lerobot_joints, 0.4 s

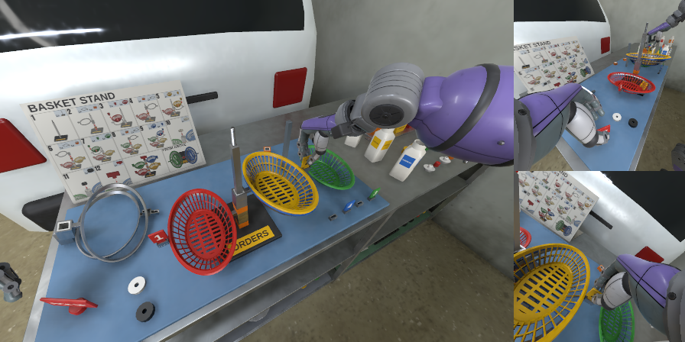R joints 115 68 -83 120 66 -61 41, 518 -213 966, 3 3 -100, 96 29 4, 1, tips 16 38 124, 24 55 125, 7 54 125, -10 43 56. L joints 103 116 -88 125 132 -47 -23, 309 333 946, -17 -47 -87, -94 34 0, 30, tips 15 -24 124, 23 -69 125, 6 -70 125, -10 -40 66. Torso joints 389. Base. Head -11 44. Camera 181 -16 1272, 71 -14 -69, -19 -98 0
{"right_j1.pos": 114.9, "right_j2.pos": 68.2, "right_j3.pos": -83.5, "right_j4.pos": 120.5, "right_j5.pos": 65.6, "right_j6.pos": -61.0, "right_j7.pos": 41.4, "right_grip.pos": 1, "right_thumb_x.pos": 15.6, "right_thumb_y.pos": 38.4, "right_thumb_z.pos": 124.2, "right_index_x.pos": 23.9, "right_index_y.pos": 54.5, "right_index_z.pos": 125.1, "right_middle_x.pos": 6.8, "right_middle_y.pos": 53.8, "right_middle_z.pos": 125.1, "right_ring_x.pos": -9.8, "right_ring_y.pos": 42.9, "right_ring_z.pos": 56.0, "left_j1.pos": 103.1, "left_j2.pos": 116.1, "left_j3.pos": -88.5, "left_j4.pos": 124.6, "left_j5.pos": 131.8, "left_j6.pos": -47.3, "left_j7.pos": -23.0, "left_grip.pos": 32, "left_thumb_x.pos": 15.1, "left_thumb_y.pos": -24.1, "left_thumb_z.pos": 123.9, "left_index_x.pos": 23.2, "left_index_y.pos": -69.0, "left_index_z.pos": 125.0, "left_middle_x.pos": 6.2, "left_middle_y.pos": -69.8, "left_middle_z.pos": 125.0, "left_ring_x.pos": -10.0, "left_ring_y.pos": -40.3, "left_ring_z.pos": 66.0, "t1.pos": 388.6, "forward.pos": 0.0, "left.pos": 0.0, "turn_left.pos": 0.0, "pan.pos": -11.2, "tilt.pos": 43.6}

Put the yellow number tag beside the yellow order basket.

{"right_j1.pos": 114.9, "right_j2.pos": 68.2, "right_j3.pos": -83.4, "right_j4.pos": 120.5, "right_j5.pos": 65.6, "right_j6.pos": -61.0, "right_j7.pos": 41.4, "right_grip.pos": 11, "right_thumb_x.pos": 15.5, "right_thumb_y.pos": 32.5, "right_thumb_z.pos": 124.3, "right_index_x.pos": 24.1, "right_index_y.pos": 61.5, "right_index_z.pos": 125.2, "right_middle_x.pos": 6.7, "right_middle_y.pos": 62.1, "right_middle_z.pos": 125.1, "right_ring_x.pos": -9.8, "right_ring_y.pos": 42.0, "right_ring_z.pos": 57.5, "left_j1.pos": 103.2, "left_j2.pos": 116.1, "left_j3.pos": -88.5, "left_j4.pos": 124.6, "left_j5.pos": 131.8, "left_j6.pos": -47.3, "left_j7.pos": -23.0, "left_grip.pos": 32, "left_thumb_x.pos": 14.6, "left_thumb_y.pos": -23.9, "left_thumb_z.pos": 123.7, "left_index_x.pos": 23.1, "left_index_y.pos": -69.8, "left_index_z.pos": 124.9, "left_middle_x.pos": 6.2, "left_middle_y.pos": -69.0, "left_middle_z.pos": 124.9, "left_ring_x.pos": -10.1, "left_ring_y.pos": -40.6, "left_ring_z.pos": 66.2, "t1.pos": 388.6, "forward.pos": -0.1, "left.pos": 0.1, "turn_left.pos": 0.0, "pan.pos": -11.2, "tilt.pos": 43.6}
